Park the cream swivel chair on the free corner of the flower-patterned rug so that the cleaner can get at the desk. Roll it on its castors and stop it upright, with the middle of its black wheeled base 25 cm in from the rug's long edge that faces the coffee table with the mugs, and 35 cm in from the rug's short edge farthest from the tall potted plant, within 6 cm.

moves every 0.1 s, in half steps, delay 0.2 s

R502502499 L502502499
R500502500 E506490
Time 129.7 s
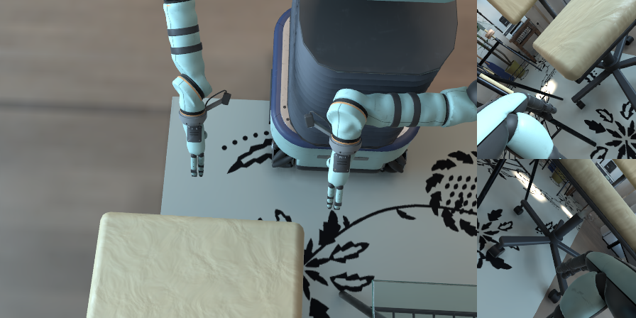C570 R471870390500600500494500400081t513490603i518589604m503590605e464777465 L546838360500600500506500600080t513510603i518411604m503411605e622798390

E520465
E538431
E554403
E561389
E558395
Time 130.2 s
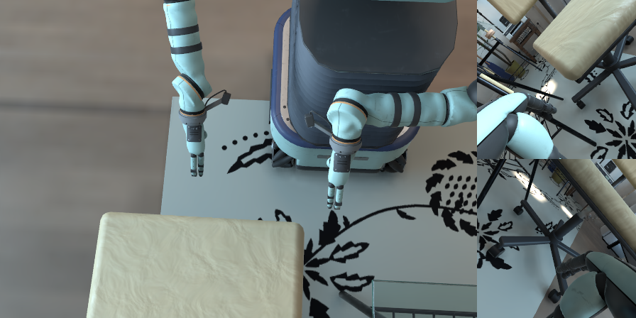C570 R471870390500600500494500400081t513490603i518589604m503590605e464777465 L547838360500600500506500600080t513510603i518411604m503411605e622798390

E544420
hold
hold
hold
hold
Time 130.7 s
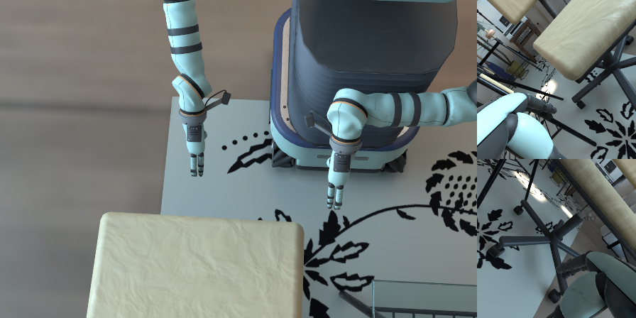C570 R471870390500600500494500400081t513490603i518589604m503590605e464777465 L547838360500600500506500600080t513510603i518411604m503411605e622798390

hold
hold
hold
E501505
E501526
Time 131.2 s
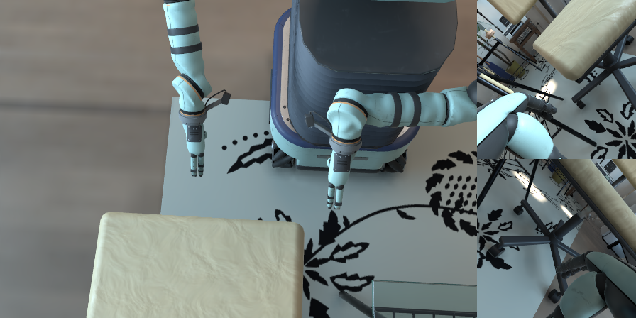C570 R471870390500600500494500400081t513490603i518589604m503590605e464777465 L547838360500600500506500600080t513510603i518411604m503411605e622798390

E500558
E500589
E500606
E500605
E500585
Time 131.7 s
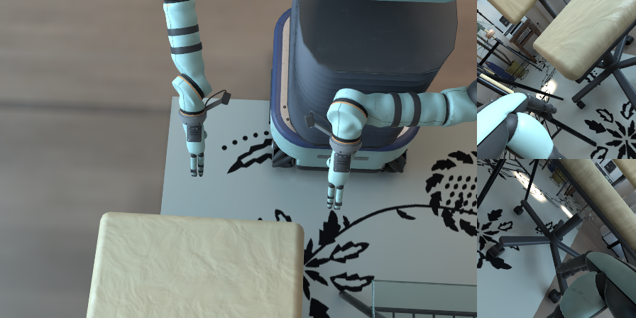C570 R471870390500600500494500400081t513490603i518589604m503590605e464777465 L547838360500600500506500600080t513510603i518411604m503411605e622798390

E500552
hold
hold
hold
hold
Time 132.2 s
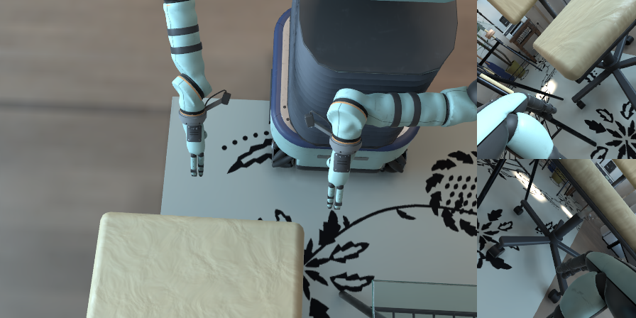C570 R471870390500600500494500400081t513490603i518589604m503590605e464777465 L547838360500600500506500600080t513510603i518411604m503411605e622798390

hold
hold
R502498498 L500500498
R501486496e509488512 L499486496e499484506
R501468494498500500500e514474515 L501468496498500500500e501456506
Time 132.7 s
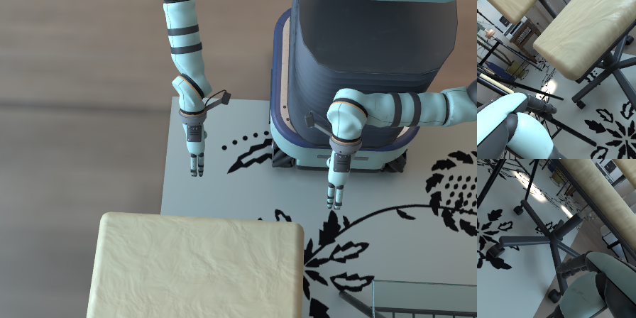C570 R471870390500600500494500400081t513490603i518589604m503590605e464777465 L546837360500600500506500600080t513510603i518411604m503411605e622798390

R501458496e514462515 L502458498e502438508
R500462500e513460511 L500462500e500436508
R500474502e512466510 L500476502e500446508
R501490504504500501500e510480510 L500496502504500501500e502470508
R501502504 L502506500
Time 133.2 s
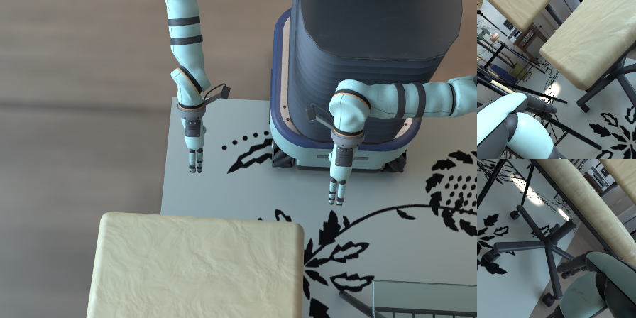C570 R470860390500600498494498400081t513490603i518589604m503590605e467769466 L546827360500600498506501600080t513510603i518411604m503411605e622783391

R502504500
L500502498
hold
Rt500501500i500499500m500499500 Lt500499500i500501500m500501500
R500500498500498502500i500498501 L502502498500498502500i500502501
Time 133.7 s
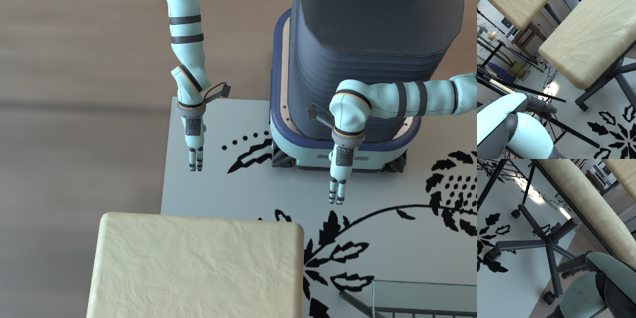C570 R471860390500600500494500400081t513490603i518589604m503590605e468768467 L546828360500600500505500600080t513510603i518411604m503411605e622782391

R497498497499494504500t500512503i500493502m500495501 L503504495503496503500t500488503i500507502m500505501
R490496494498486511500t500503501i500497501m500497500 L507506492506492507500t500497501i500503501m500503500
R486494493500480518500t500510502i500494501m500498500 L510508490507486511500t500490502i500506501m500502500
R481490490500472527500t500516502i500490502m500497500 L511508485510480516500t500485502i500510502m500504500
R477488489499464533500t500497500i500501500m500499500 L514510480515476521500t500503500i500499500m500501500
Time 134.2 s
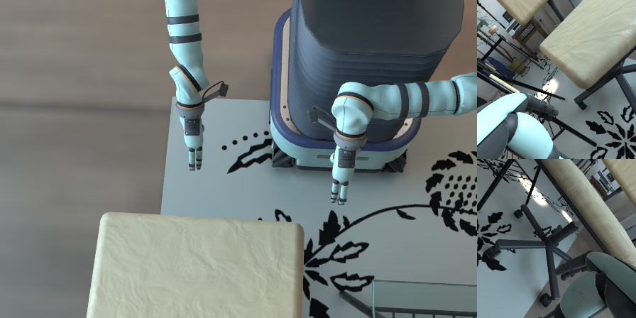C570 R468859390492600499504500400076t513496605i518583606m503586606e466767466 L547828359495600504499496600075t513504605i518417606m504414606e624782392

R472486486500458539500i500504499 L516514478518472525500i500496499
R468484485501452543500 L516514478518470527500t500510498e521504512
R467484483499450543500 L515514476519468529500e521504512
R467486483499452543500 L515516474519466529500e518506515
R467486483500452545500 L513518475518466527500e514506515
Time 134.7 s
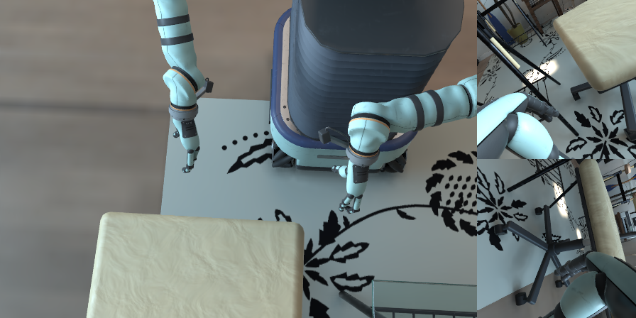C570 R459854386458590489543509410076t513494605i518581607m503585606e458763462 L550831354469594516475476594075t513505605i518419607m504415606e628783393

R465486483500452545500 L511516475518468527500
R465488481499452543500 L507516476519468529500
R467488481499452543500 L505518476519468529500
R467488481502452545500 L501518475519468529500
R466488477500452545500 L499516476519466529500
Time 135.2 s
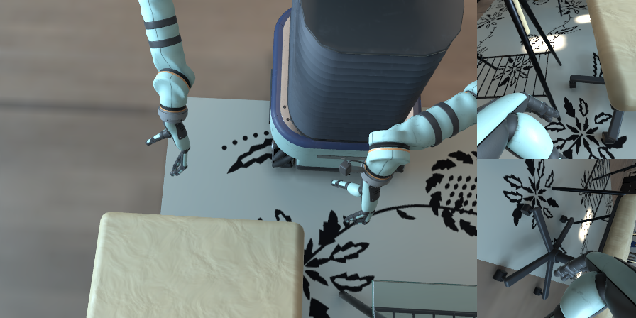C570 R448849381435566464570535438077t513494605i518581607m503585606e452759458 L551834347441578518458450576076t513506605i518419607m504415606e630784396

R468490476499452543500 L495516479518466527500
R468490474499452543500 L493516479518468527500e496504511
R467490472500450545500 L489516480519468529500e494504510
R469492470500452545500 L487516480519466529500e489504515
R470492468499452543500 L486514483518466527500e487506517
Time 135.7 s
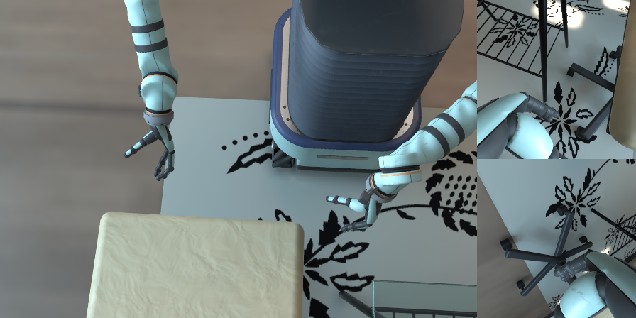C570 R440845374435541435571564469077t513494605i518581607m503585606e448756454 L549837342420559510454428552076t513506605i518419607m504415606e628784397

R472492467501452543500 L482512485519468529500
R473494463499452543500 L482514485519468529500
R477496460499452543500 L481514488518468527500
R481498461499454543500 L481512490518468527500
R485498460499456541500 L481510490518470525500
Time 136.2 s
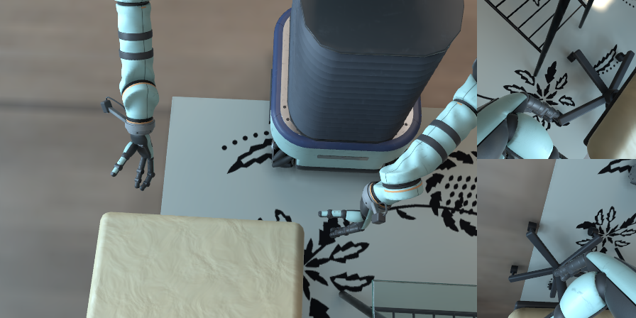C570 R431842364464517408542591501077t513494604i518581607m503585606e450760450 L543839337406533489465408520076t513506605i518419607m504415606e622785399

R488502466500462537500 L482510492515474521500
R493502469501468531500 L484510493513476520500
R496502472499474525500 L487508495510480516500
R497502478500478520500 L489506496509486512500
R498502484501484514500 L493506495506490509500
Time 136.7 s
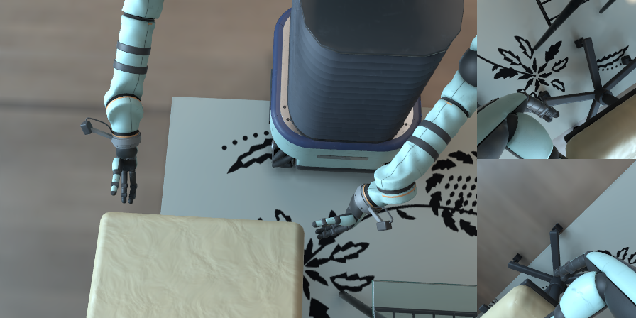C570 R429842354494511401508599510077t513494604i518582607m503585606e455768444 L538840335406517470482402499076t513506605i518419607m504415606e617785402

R500502490500492508500 L497504495503494505500
R501502494499496504500 L498504498
hold
hold
hold
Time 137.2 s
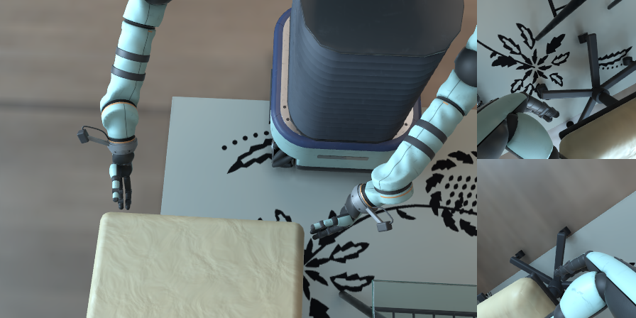C570 R429842352502511401500599511077t513494604i518582606m503585606e456769442 L537840334407514465487401495076t513506605i518419607m504415606e615785402

hold
L502506498
R502504498 L501508496
hold
hold
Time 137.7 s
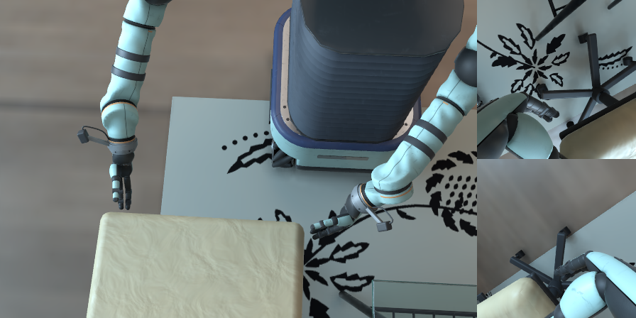C570 R429842352501511401500599511077t513494604i518582606m503585606e456769442 L537841334407514465486401495076t513506605i518419607m504415606e615785402

R501504496i500503499m500501500 L497504497t500501500i500496499m500499500
R502506481t500499500 L482508494e496496491
R504508462 L462512488i500496499e487488470
R505510448i500503499 L451516480e474480457
R504512444 L446516477e464472451
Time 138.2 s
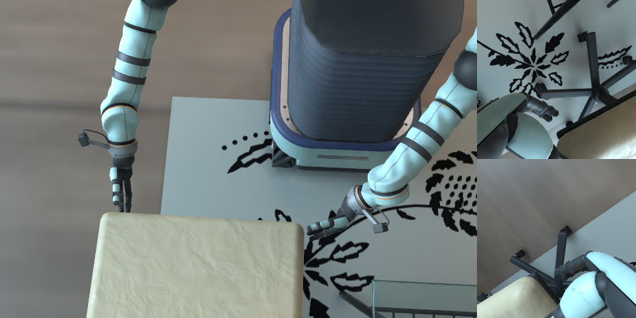C570 R429843348501510401500599510079t513493604i518582606m503586606e457770438 L532842333407514465487401495079t513507604i518416606m504415606e613783397

R503508456 L457514481e467474460
R500504473 L474512485e477482479
R499502486i500502499 Le490492494
hold
L499506496
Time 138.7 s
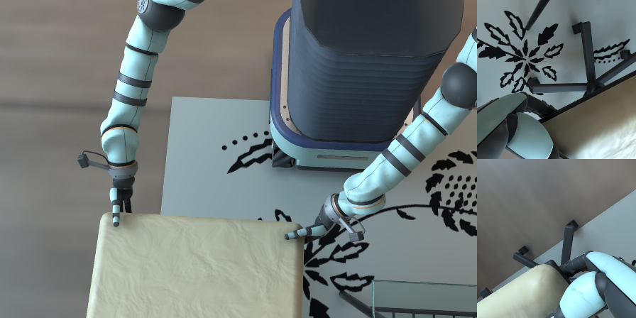C570 R429844339501511401500599511080t513493604i518585606m503586606e458772428 L523843330407514465487401495079t513507604i518415606m504415606e604777387

Rt500503500i500503499m500498500 Lt500497500m500502500
Rt500506500i500502499m500496499 Lt500495500i500503500m500504500
Lt500495500
Rt500505500m500495500 Lt500496500m500504500
Rt500505500m500494501 Lt500496500i500503500m500504500
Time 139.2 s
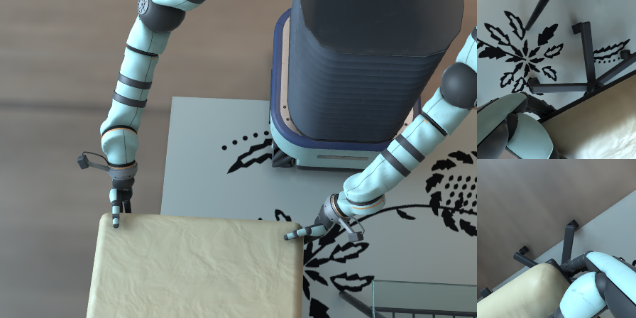C570 R429844339501511401500599511075t513497605i518586605m503583605e458771428 L523843330407514465487401495073t513503605i518417606m504417606e604777387

R501502496t500505500 Lt500496500i500504500m500504500
Rt500505500m500495500 Lt500496500m500505500
Rt500505500m500495500 Lt500496500i500503500m500505500
Rt500501500m500495500 Lt500501500i500503500m500505500
Rt500507500i500497501m500498500 Lt500501500i500503500m500505500
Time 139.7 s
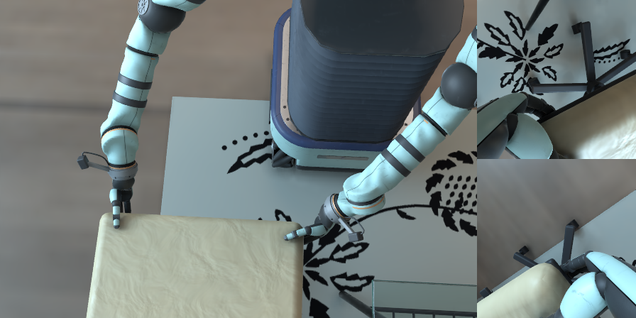C570 R429844338501511401500599511066t513503604i518586605m504576606e458772428 L523843330407514465486401495063t513498605i518422606m504423605e604777387

Rt501521499i500488503m500494499 Li500503500m500500499
Rt502535494i499478503m500489498 Li500503500m500499500
Rt503539492i499476503m500487498 Li500503500
Rt503538491i499477502m500486498 Lt500493500m500503500
Rt503538491 Lt501478499i500512500m500508499
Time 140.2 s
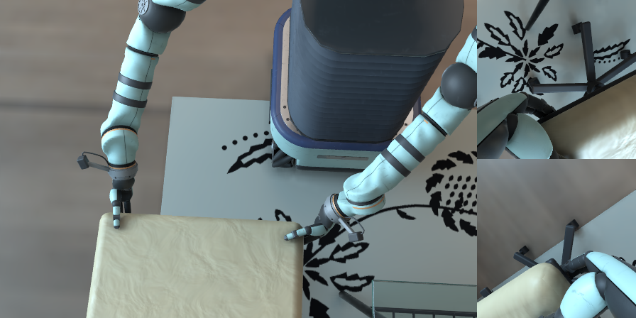C570 R429844338501510401500599510060t513505605i517582606m503575605e458772428 L523843330407514465486401495062t513499605i517425606m504425605e604777387

Lt502465495i500521498m500513498
L501506496t502462493i500524497m500513498
L501500496t502462492i499525496m500515497
R500502498 L501494496e520510506
R500500500 L500488500i499526496m500516497e526510506
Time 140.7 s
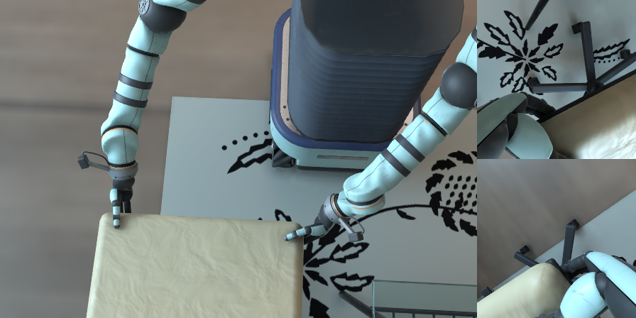C570 R429844338501510400500600510059t513505605i517579607m503574605e459772428 L523843330407514465487401495056t513495605i518426606m504426605e604777387

R501500504 L501486504m500518497e525512511
R500500508t502539490i500482501 L502488508t502465492i499528497m500518497e520512518
R501500512 L502490510e515514521
R502500516 L503490514e513514524
R500500520 L502492518502502500500
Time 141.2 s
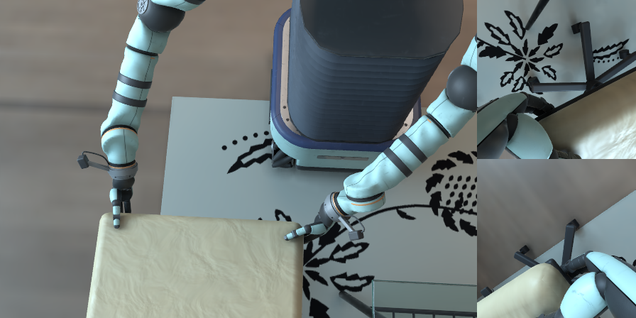C570 R429844339501510400500600510058t513506605i517579607m503574606e458772430 L523842330407514465487401496056t514490605i519421605m504421605e608778388

R499500525 L501492522
R498502529 L502492526502504500500
R499502531 L500492529502504500500
R498500535 L500492529502506498500
R497502542 L500492535502508498500
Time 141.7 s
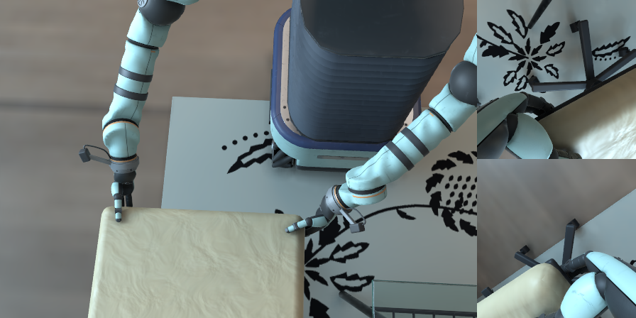C570 R430844343501509400500600509058t512506605i517579607m503575606e458771433 L523842335407513467487401496056t514489605i519420604m504420605e610780391

R497502550 L499492541502508500500
R499502558 L501492549502512500500
R498502564 L500492555502514500500
R499502570 L501492559502516500500
R498502574 L502492563502520498500e533512528
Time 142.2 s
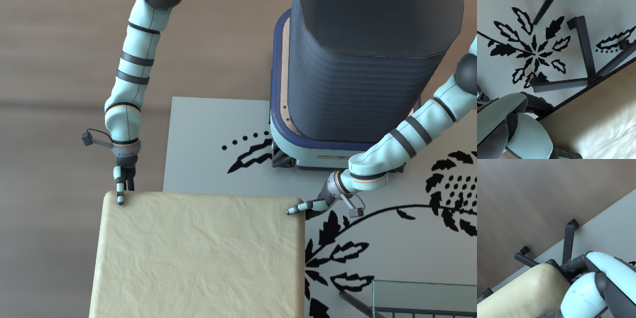C570 R430844353501509400500600509058t512506605i517579607m503575606e458771442 L524842346404514474487401497056t515489605i518420604m504421606e614784397

R499502576502498502500 L500492566502520498500e532510526
R499502576 L500492566500520500500
R500502576 L503492567500520500500
R502502575 L503492567502520500500
R501502569 L501492561502518500500
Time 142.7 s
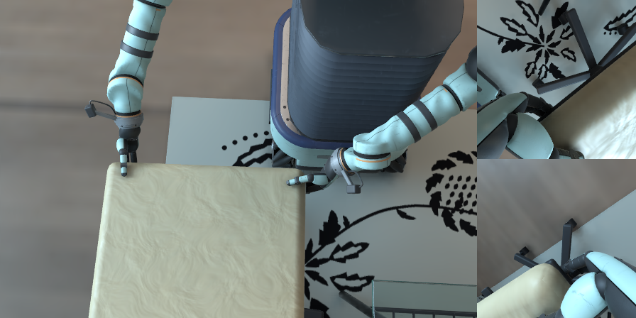C570 R431844372502509400500600509058t512506605i517579607m503575606e462769458 L525842365401514491486401499056t518490605i517420604m505421606e623787405

R501502561 L502492553500514498500
R501502551 L501492543500512498500t498468492
R500502545 L502492536502510500500
R500502539504498501500t504538490i500484501m501485497 L501492531502508500500
R501502533 L502492526500506498500
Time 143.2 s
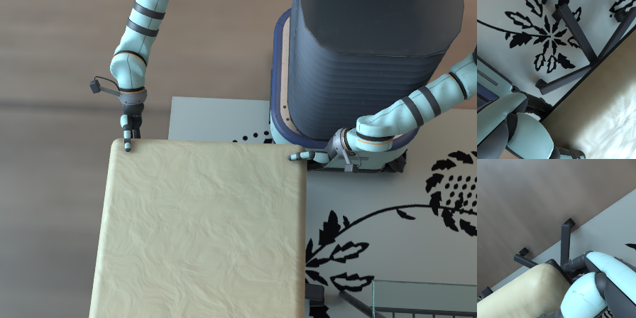C570 R432844384502509400500600509058t512506605i517578607m503575606e467767467 L526842378401514501486401500056t519490605i517420604m505421606e627788410

R500502527 L500492520
R500502520 L501492514
R500502516
hold
hold
